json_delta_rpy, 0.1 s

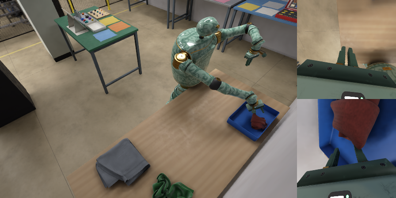R 697 34 845, 50 33 -80, -59 -54 -60, 46. L 408 282 1040, 0 1 -100, -31 -95 -1, 9. Base. Camera 725 -1112 1975, -52 41 -75, 68 73 -6

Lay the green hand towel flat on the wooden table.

{"right": {"position": {"x": -1.4, "y": 0.9, "z": 8.3}, "rotation": {"roll": -0.3, "pitch": 0.0, "yaw": 0.0}}, "left": {"grip": 0.09}}
